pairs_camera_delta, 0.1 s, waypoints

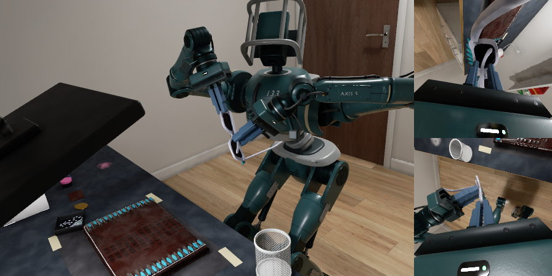R 42 -81 963, 33 94 1, -79 27 54, 4. L 92 3 950, -72 58 37, -64 -35 -68, 21. Camera 1372, -11 -92 -37

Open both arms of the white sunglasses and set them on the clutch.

R: position x=+0 y=+0 z=+0 rotation rx=-0.7 ry=-0.2 rz=+0.1 grip=-4 | L: position x=+0 y=+0 z=-1 grip=-9
